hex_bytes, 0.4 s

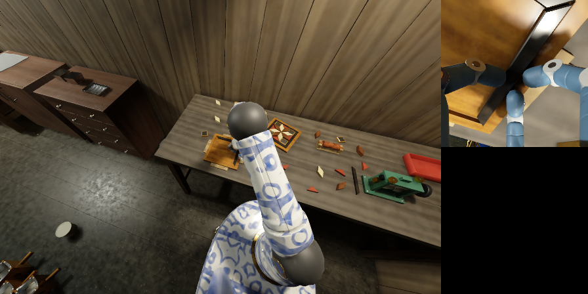R 105 765 469, 0 100 1, 95 0 -32, 19, tips 0 -18 132, 15 9 132, -15 9 132. Base. Camera 1582, 0 83 56, 100 0 0

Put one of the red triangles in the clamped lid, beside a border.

8027FD7C2800800800D5E8007EE8028118018007F3807800800800800
